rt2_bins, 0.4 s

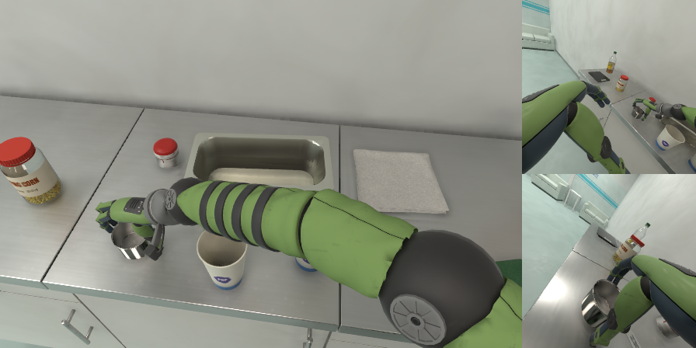R 918 -22 38, 26 9 -96, 79 55 27, 95, tips 15 -14 145, 23 95 143, 6 96 143. L 561 235 294, 30 -67 -68, -93 -37 -5, 118, tips 15 27 141, 23 -110 144, 6 -110 144. Camera 435 -1 675, 54 -39 -74, -60 -80 -1

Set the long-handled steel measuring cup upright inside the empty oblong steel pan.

0 128 128 128 128 128 128 99 129 131 126 128 122 128 128 123 128 128 128 128 128 128 128 0 128 128 128 128 128 128 128 128 128
